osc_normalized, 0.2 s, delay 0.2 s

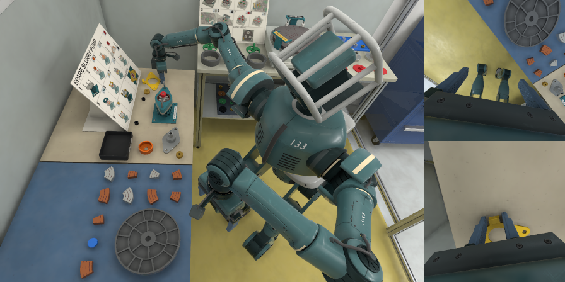R 125 -743 12, 0 0 -100, 36 93 0, 33. L 413 56 247, 0 0 -100, 0 -100 0, 110. Base. Camera 627 235 889, -42 -45 -79, -79 61 8

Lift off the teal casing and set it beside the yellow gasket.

[0.013, 0.022, 0.211, -0.001, -0.002, -0.067, -0.29, 0.000, 0.000, 0.000, 0.000, 0.000, 0.000, -1.00, 0.000, 0.000, 0.000]
